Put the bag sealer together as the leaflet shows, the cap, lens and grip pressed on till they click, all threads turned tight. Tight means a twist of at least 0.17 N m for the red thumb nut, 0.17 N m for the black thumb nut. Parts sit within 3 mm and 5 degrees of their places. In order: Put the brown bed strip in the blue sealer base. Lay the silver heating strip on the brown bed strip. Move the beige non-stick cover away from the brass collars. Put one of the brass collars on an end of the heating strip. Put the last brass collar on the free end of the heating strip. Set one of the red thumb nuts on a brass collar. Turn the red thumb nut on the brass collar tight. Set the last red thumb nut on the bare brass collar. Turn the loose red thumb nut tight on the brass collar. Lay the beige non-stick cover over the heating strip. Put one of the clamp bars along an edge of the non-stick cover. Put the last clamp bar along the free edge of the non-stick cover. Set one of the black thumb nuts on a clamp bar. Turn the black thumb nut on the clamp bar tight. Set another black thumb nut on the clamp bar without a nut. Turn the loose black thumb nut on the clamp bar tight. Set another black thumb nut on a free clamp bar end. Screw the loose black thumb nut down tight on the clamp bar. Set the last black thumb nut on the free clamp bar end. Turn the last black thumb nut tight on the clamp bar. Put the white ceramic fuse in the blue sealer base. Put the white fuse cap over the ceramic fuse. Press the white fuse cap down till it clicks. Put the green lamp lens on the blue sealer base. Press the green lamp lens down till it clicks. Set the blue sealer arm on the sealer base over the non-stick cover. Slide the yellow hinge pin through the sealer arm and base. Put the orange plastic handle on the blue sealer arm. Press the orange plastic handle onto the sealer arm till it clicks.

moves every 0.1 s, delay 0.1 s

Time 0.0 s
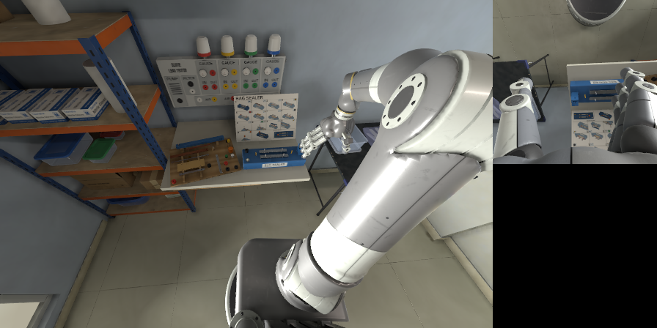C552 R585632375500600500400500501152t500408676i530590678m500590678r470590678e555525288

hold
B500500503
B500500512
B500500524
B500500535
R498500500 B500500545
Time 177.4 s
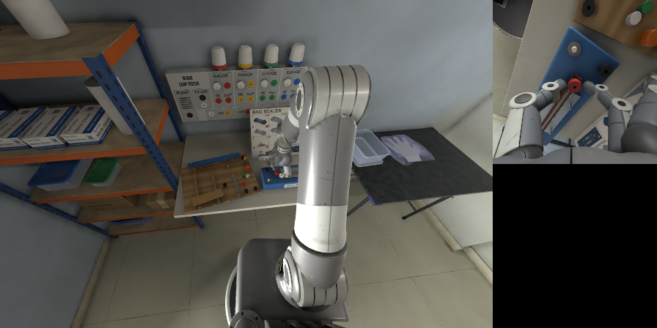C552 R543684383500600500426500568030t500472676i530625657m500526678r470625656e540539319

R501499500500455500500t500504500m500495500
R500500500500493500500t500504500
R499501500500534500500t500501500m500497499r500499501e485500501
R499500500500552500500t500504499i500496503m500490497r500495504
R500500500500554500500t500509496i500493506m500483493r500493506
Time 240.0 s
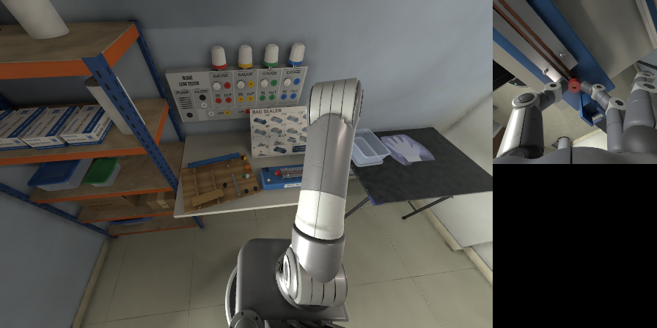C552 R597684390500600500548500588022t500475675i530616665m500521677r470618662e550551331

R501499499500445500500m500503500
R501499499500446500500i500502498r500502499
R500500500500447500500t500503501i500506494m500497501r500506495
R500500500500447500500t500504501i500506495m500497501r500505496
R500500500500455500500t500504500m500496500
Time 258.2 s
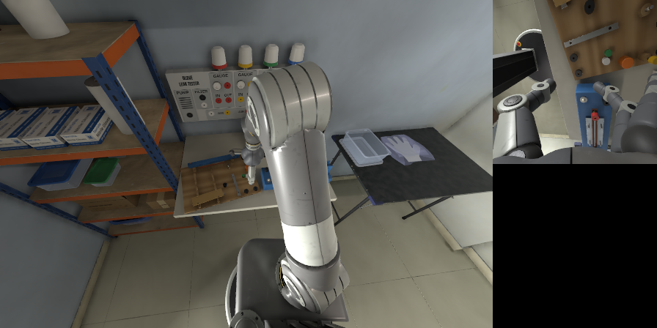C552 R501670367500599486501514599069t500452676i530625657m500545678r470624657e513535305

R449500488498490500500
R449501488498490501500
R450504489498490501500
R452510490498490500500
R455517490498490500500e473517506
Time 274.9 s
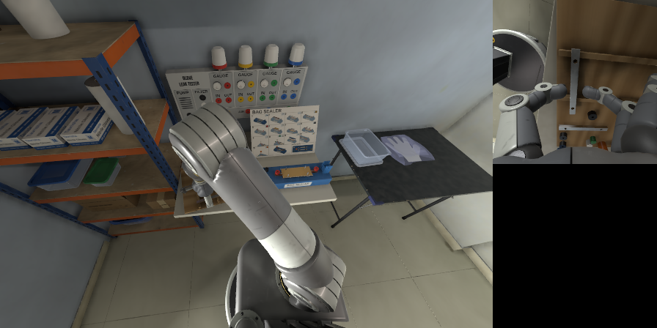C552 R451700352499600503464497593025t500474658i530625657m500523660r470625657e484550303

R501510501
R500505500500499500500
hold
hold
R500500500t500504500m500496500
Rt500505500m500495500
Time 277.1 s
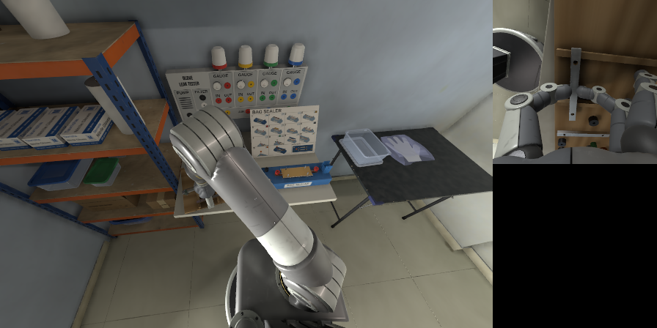C552 R451703352499600503463497593007t500483658i530607670m500513659r470606670e483551304

R501497500r500492504
R503492501
R509484503500501500500i500498501m500482489r500496502
R515478505500502500500r500497501
R522472507500502500500
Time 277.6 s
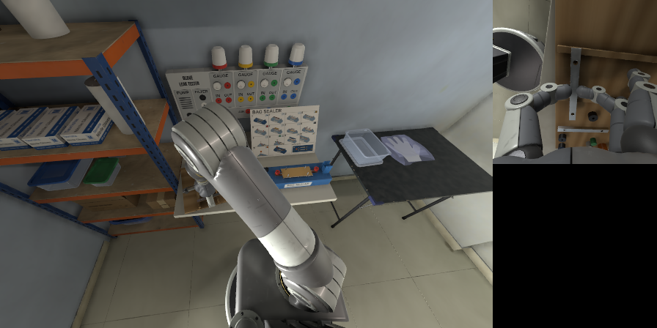C552 R454698353499600503464496593006t500483658i530600674m500513660r470597675e488547302

R529468510499502500500
R535469512499503500500
R538475514499503499500
R541483515499502499500
R544490515500503499500
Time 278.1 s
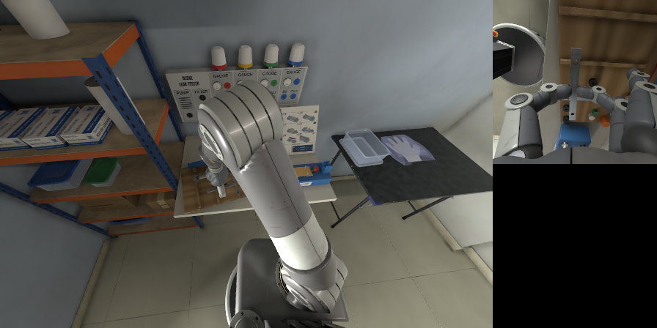C552 R472682359499600503469497595006t500483658i530600675m500513660r470595676e502537301

R547495516500503499500
R548498517499503499500
R548500517499503500500
R548500517500503500500
R549499517500503499500e514501510
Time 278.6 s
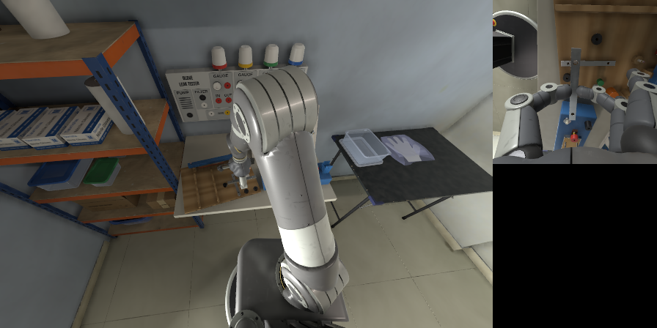C552 R498680368499600502474498597006t500483658i530600675m500513660r470595676e514535306

R548499517500503499500
R548500517500503499500
R549500517500503499500
R549500516500503500500
R548500516500503500500
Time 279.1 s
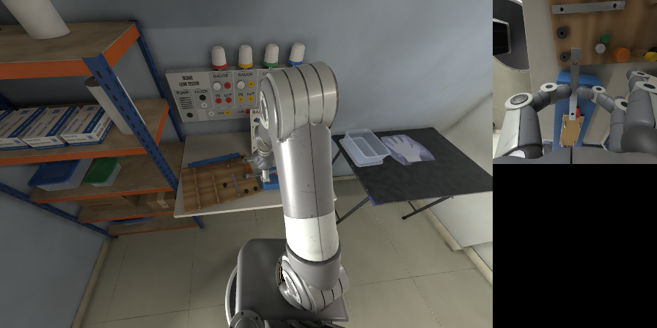C552 R525680378500600501480499598006t500483658i530600675m500513660r470595676e523537313

R548500517500502499500
R549500517499502499500
R549500517500503499500
R547499517500503500500
R541499514500503500500
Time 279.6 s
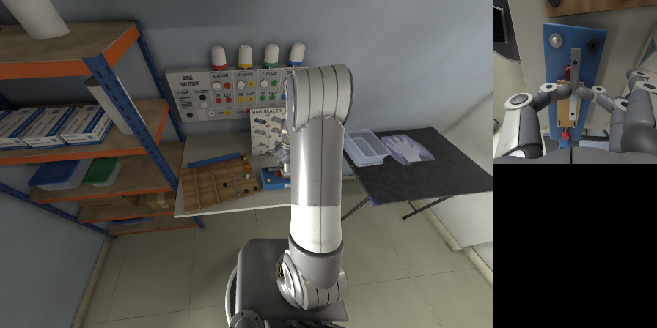C552 R553680388501600501484500599006t500483658i530600675m500513660r470595676e535541321

R535500512
R524500508500501499500e507507509
R515499505500501499500e502505506
R506500502e501502503
R502500501e500501500
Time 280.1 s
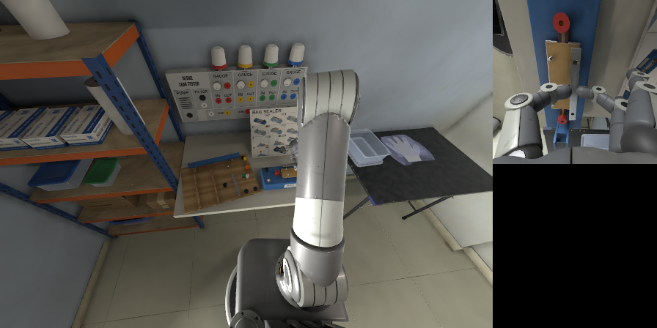C552 R567680393501600500487500599006t500483658i530600675m500513660r470595676e539544325

hold
hold
R500502499
R500505498501501501500
R500507498
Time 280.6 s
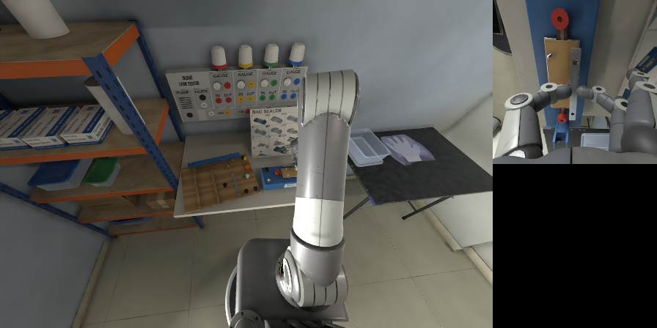C552 R567681393501600500488500599006t500483658i530600675m500513660r470595676e539544325

R501508498
R500509498500501500500
R500508499
R500508500
R500509500
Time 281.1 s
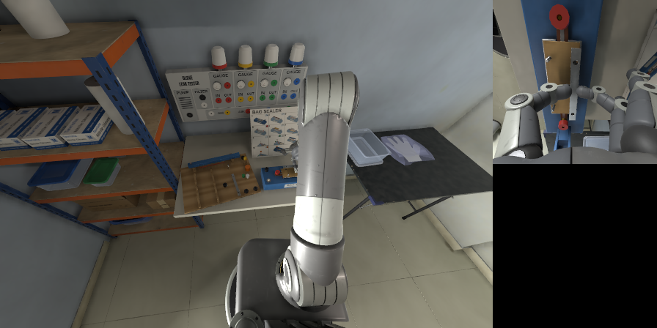C552 R567685392500600501489499599006t500483658i530600675m500513660r470595676e540546328

R500507500
R500504500
hold
hold
hold
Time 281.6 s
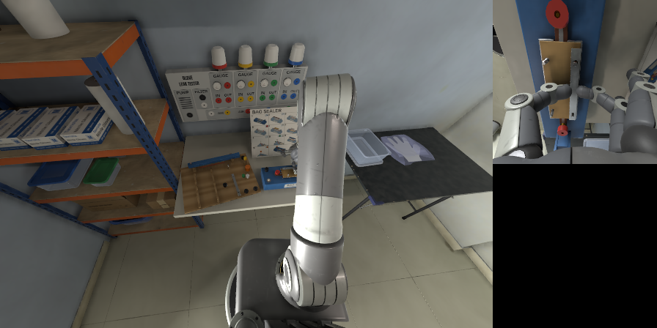C552 R567688392500600501489499599006t500483658i530600675m500513660r470595676e540547329

Rt500506497m500490495
Rt500500499m500499500
Rt500498500m500501500
Rt500497500m500503500
Rt500495500m500505500
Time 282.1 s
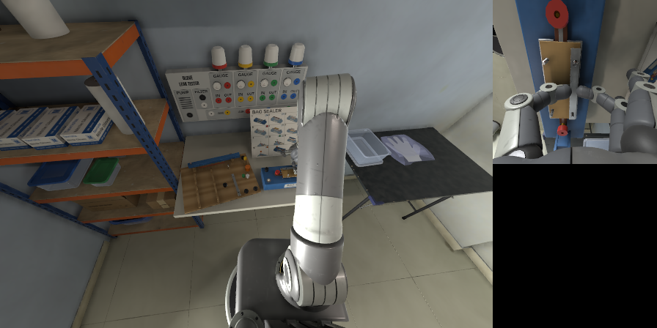C552 R567688392500600501489499599008t500481658i530600675m500513660r470595676e540547329

Rt500492500i500507496m500509500r500509496
Rt500494500i500514491m500508500r500519490
Ri500515490r500520488
Rt500499500i500514490r500516489
Ri500512490r500512491
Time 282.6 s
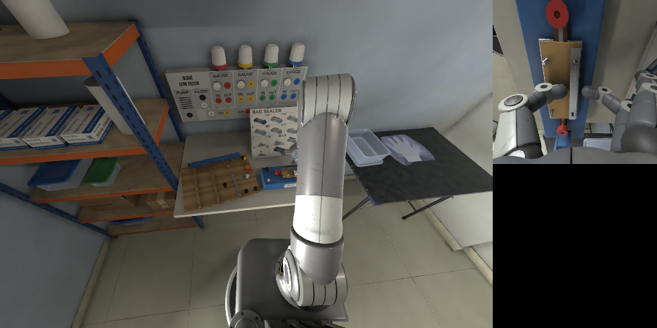C552 R567688392500600501489499599024t500475658i530615665m500523660r470615665e540547329

Ri500509493r500509493
Ri500506495
Rr500502498
hold
Ri500502498
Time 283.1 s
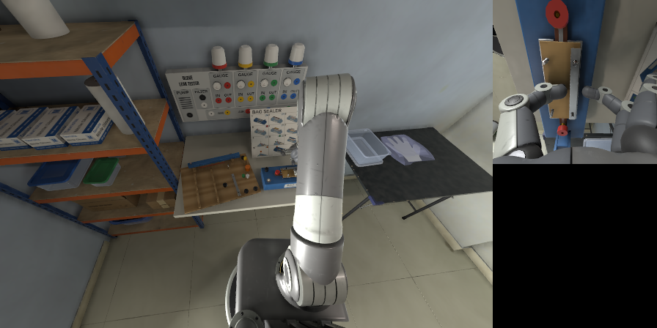C552 R567688392500600501489499599025t500475658i530622660m500523660r470624658e540547329

R499498499500499500500i500504496
R498494499500498500500i500504496
R492489498500495500500
R484486496501489500500i500504496
R473486493501483500500m500501500
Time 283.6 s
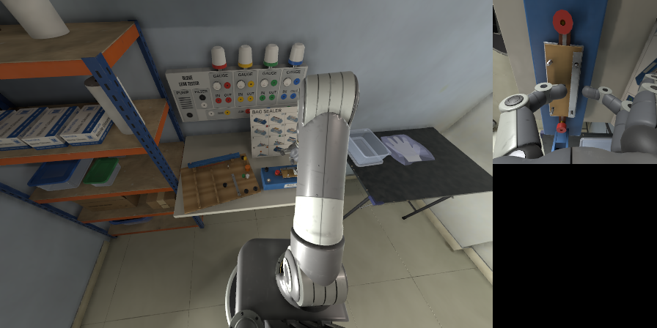C552 R564684391500600502480499598025t500475658i530622660m500523660r470624657e539544325

R461488491501477501500
R453492489501472501500
R449497488501471501500
R448499487501470501500
R447500487501470501500
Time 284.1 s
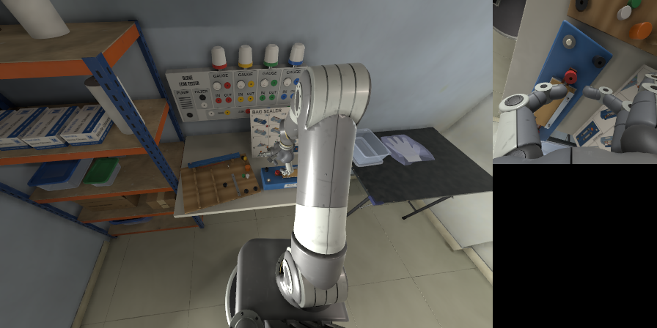C552 R538680384497600503433496574026t500475658i530622660m500524660r470624657e535538316

R447500488501470501500
R447500488501470502500
R448501488500471502500e489499498
R449504488500471502500e488502502
R451511489500470502500e490506507
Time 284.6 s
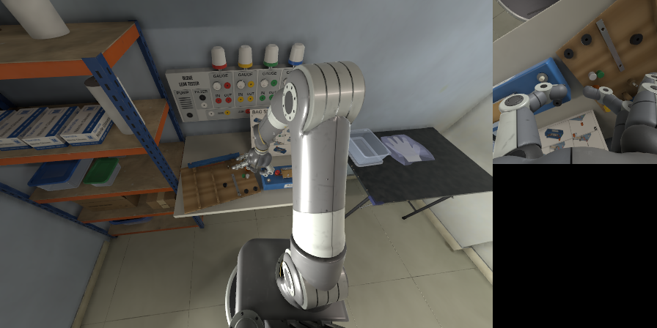C552 R508681378493600502403493525026t500475658i530622660m500524660r470624657e529537314

R455519489500470502500
R460523491500472502500
R467526493500475502500
R475524494500481502500
R484517497500487502500
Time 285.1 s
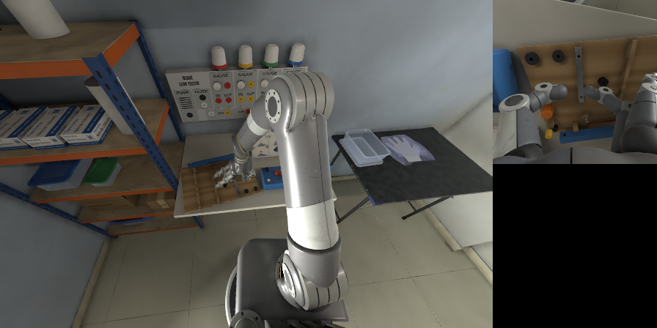C552 R488694372491600497404490475026t500475658i530622660m500524660r470624657e524545324

R491508498500493501500
R497503499
hold
hold
hold
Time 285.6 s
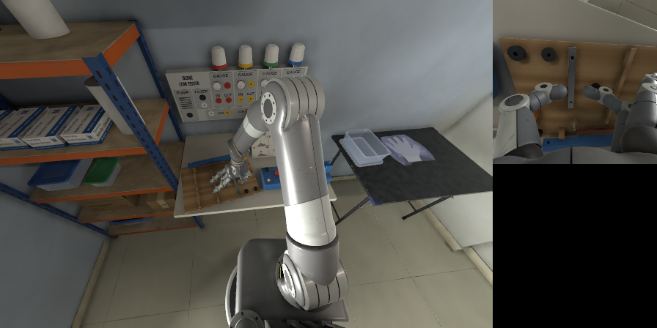C552 R485696372490599497406490469026t500475658i530622660m500524660r470624657e523547326

hold
R501503500
R501507500
R501513500500499500500
R500517500
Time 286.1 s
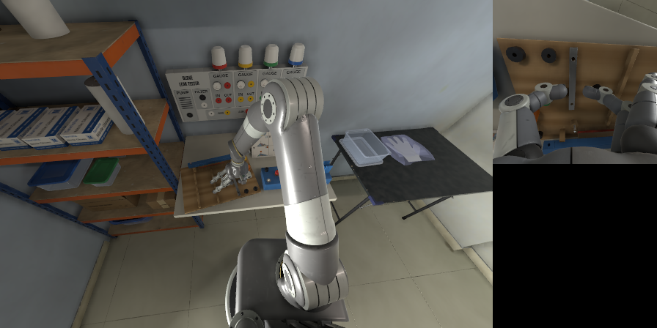C552 R486699372490599497406490468026t500475658i530622660m500524660r470624657e522549328

R500517500
R500514501
R501509500
R501505500
hold
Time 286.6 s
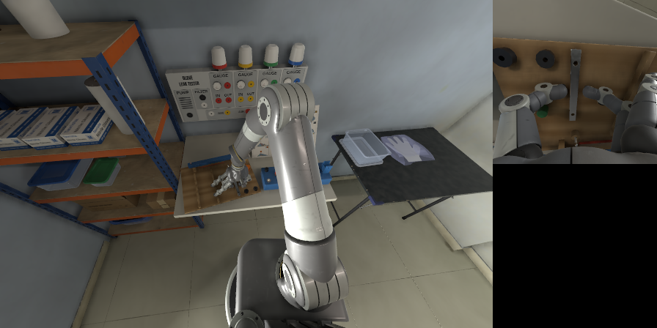C552 R486706372490599497406490468025t500475657i530622660m500524660r470624657e521553331

Rt500499501
Rt500503501i500503497m500496500
Rt500504501m500495500
Rm500495500
Rt500503501m500495500
Rt500503501m500495500
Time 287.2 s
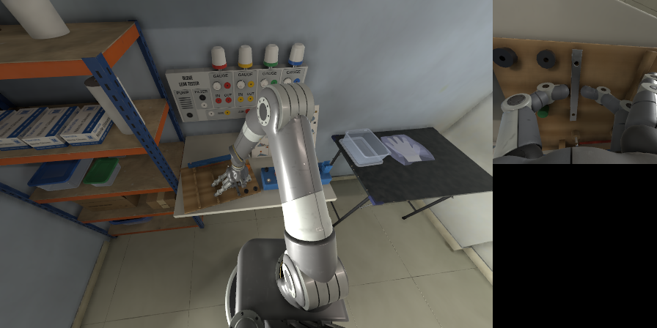C552 R486706372490599497406490468017t500479657i530621660m500519660r470624657e521553331

Rm500495500
Rt500503501m500495500
Rt500503500m500495500
Rt500499500m500499499
Rt500501499i500502498m500495497r500498502
Ri500501499r500495504
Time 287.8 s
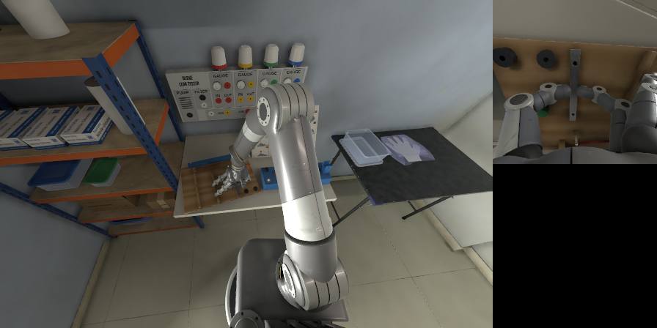C552 R486706372490599497406490468009t500481658i530621660m500514660r470624657e521553331

Rt500503499i500500499m500495498r500495505
Ri500500499r500496504
Ri500501499r500496503
Rr500499501
Rr500501499
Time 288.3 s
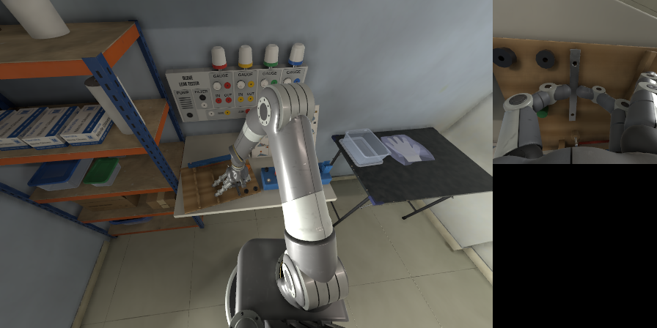C552 R486706372490599497406489468008t500481657i530618663m500513660r470617664e522553331

hold
R500501499
R500498499
R501493500
R504485500500503500500
R509477501500507500500t500504499i500502498m500495498
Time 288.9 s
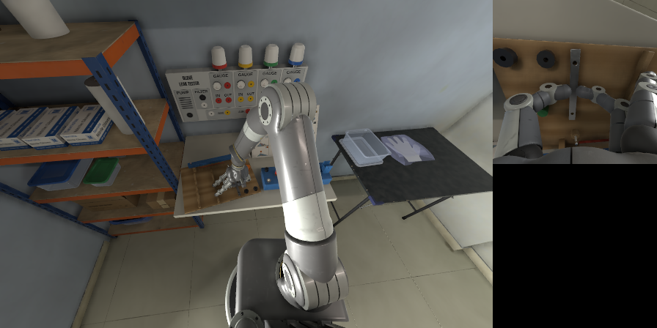C552 R486703372490599497406489469007t500482657i530617664m500512660r470616664e523550329

R517470501501512499500t500504498i500502499m500494497r500502498
R524466502500518499500t500505498i500501499m500493497r500501499
R531463503500523499500m500492496
R537464503500527498500t500506497i500499501m500491495r500502498
R540469503499529498500i500496503m500490495r500502498
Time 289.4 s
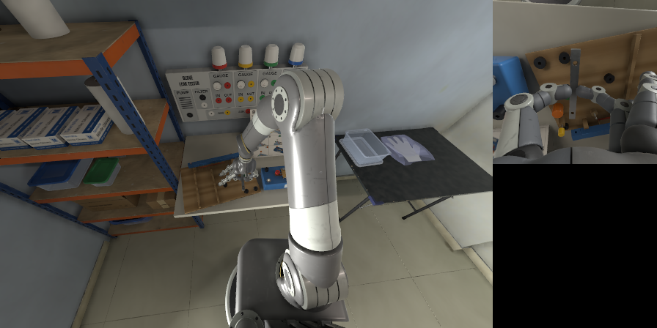C552 R499685373491600501400491501006t500482658i530617664m500512660r470614666e529537315

R542476505499529498500
R546484505499528498500t500508496i500498501m500488494r500503498e505491487
R549491505499528498500i500498501r500503498e505495493
R551496506499528498500t500509495i500496502m500487492e507499499
R553499506498529498500i500494504m500486492r500501499e508502503
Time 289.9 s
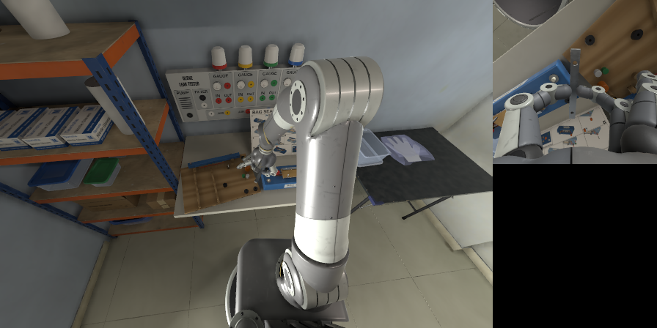C552 R524675376495600504416494554006t500482658i530612667m500512661r470613667e533533308

R553500506498529499500t500510494i500493504m500485491r500499500e508503506
R553501506499528499500i500493504m500484491r500499501
R553502505499528498500t500511494m500484490r500496503
R550504505498528498500i500495503m500483490r500494504
R543506505498525499500i500496502m500482489r500497502
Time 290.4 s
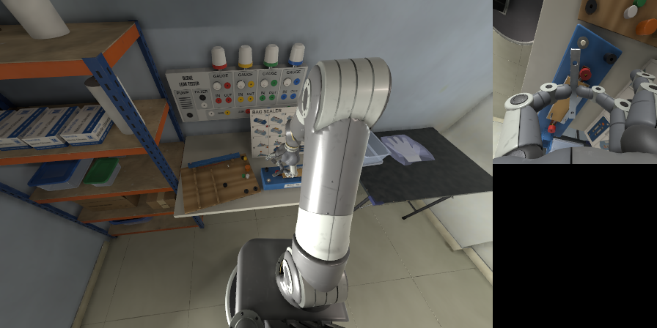C552 R554676380499600502459498591006t500483658i530603672m500512661r470611668e538535313

R536509504499521499500t500512493i500496502r500498501
R525509503500514499500i500496502m500481488r500497501
R514507501500509499500
R506504500t500513492i500496502r500495503
R501501500500501500500r500493504
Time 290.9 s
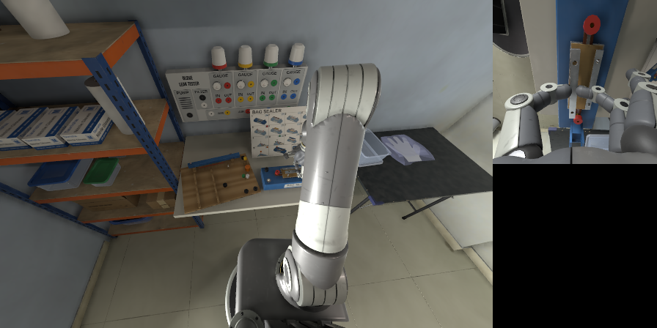C552 R569680381500600500488500599006t500483658i530598675m500512661r470605671e541539319

R500500500500500500500
hold
hold
R499502500500500498500i500499500r500498501
R499504500500500497500
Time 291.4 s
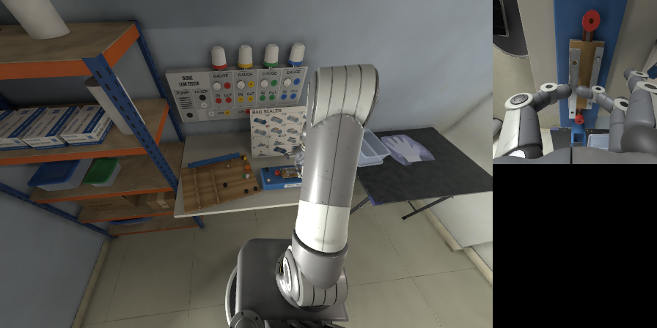C552 R569680381501600500488500599006t500483658i530595676m500512661r470598675e540540319

R499507499500500497500
R500509499500500497500
R500509500
R500508500
R501508500
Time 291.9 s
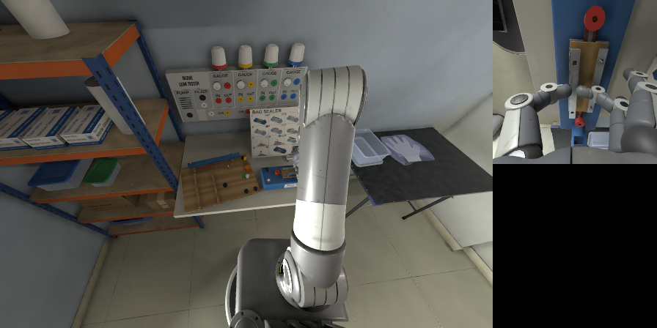C552 R569685381505600500488500599006t500483658i530594676m500512661r470597676e538542322

R501508500
R500506500
R500503500
R500502500
hold
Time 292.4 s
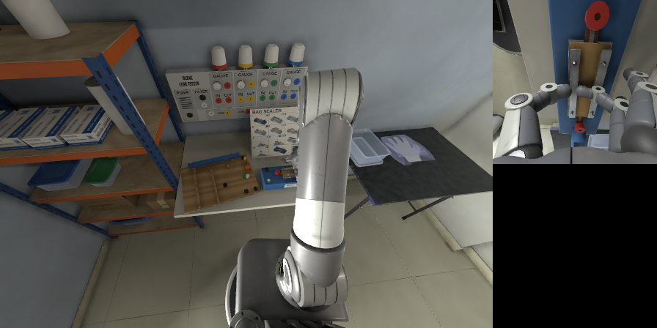C552 R569688381505600500488500599006t500483658i530594676m500512661r470597676e539543324

R500501500500500499500
hold
hold
hold
hold
Rt500509494m500486492
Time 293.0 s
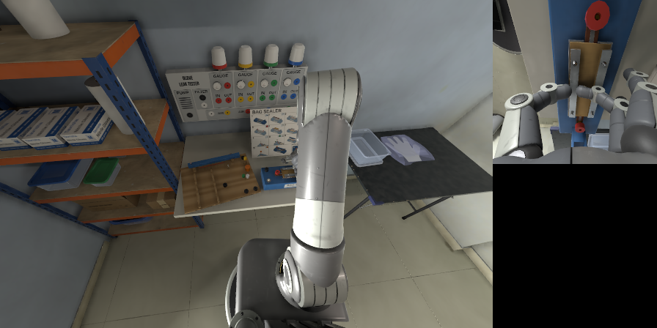C552 R569688381506600500488500599006t500482658i530594676m500512661r470597676e538543324

Rt500503499m500496498
Rt500499500m500501500
Rt500497500m500502500
Rt500496500m500504500
Rt500495500i500502499m500506500r500502499
Rt500493500i500515492m500510500r500514492
Rt500495500i500520489r500517490
Ri500517490r500516490
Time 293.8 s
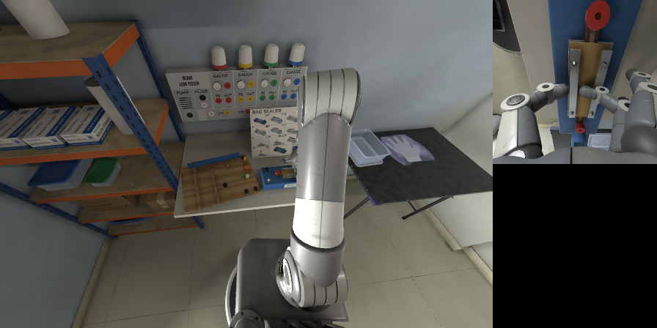C552 R569688381506600500488500599022t500475658i530607670m500521660r470608670e538543324

Ri500514490m500503500r500513490
Ri500511491r500509492
Ri500509493r500505496
Rt500501500m500501500r500509492
hold
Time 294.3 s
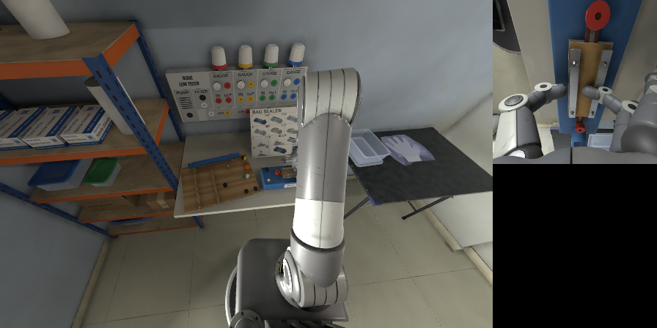C552 R569688381506600500488500599026t500474658i530624657m500523660r470620661e538543324

R500499500r500505496
R500495500r500503497
R500490500r500501499
R500484500
R500480500m500499500
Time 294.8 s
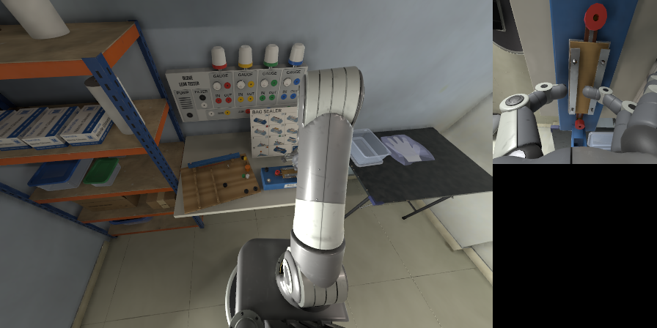C552 R569684381506600500488500599025t500475658i530624657m500524660r470625657e538541321

R500483500
R499489500
R499495500
R500498500
hold
